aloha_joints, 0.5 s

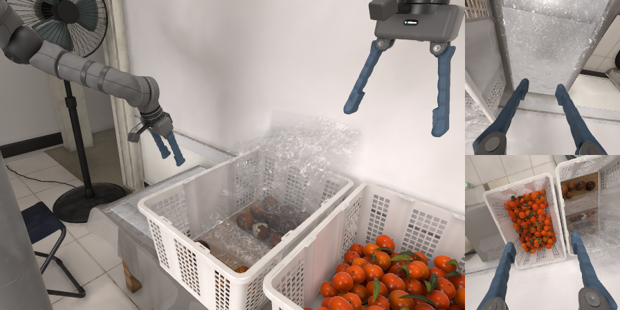R joints 48 68 -46 88 113 -114 58, 503 -517 484, 0 0 -100, 11 99 0, 124. L joints 36 23 -74 81 43 -76 85, 529 104 195, 37 0 -93, 1 100 1, 62. Camera -20 -623 624, 69 59 -42, 66 -75 3
[0.623, 0.403, -1.297, 1.412, 0.754, -1.320, 1.486, 0.50, 0.832, 1.180, -0.808, 1.543, 1.965, -1.987, 1.013, 1.00]

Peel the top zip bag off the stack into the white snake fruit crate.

[0.579, 0.182, -1.401, 0.832, 0.511, -0.813, 1.375, 0.50, 0.832, 1.179, -0.809, 1.544, 1.964, -1.987, 1.015, 1.00]
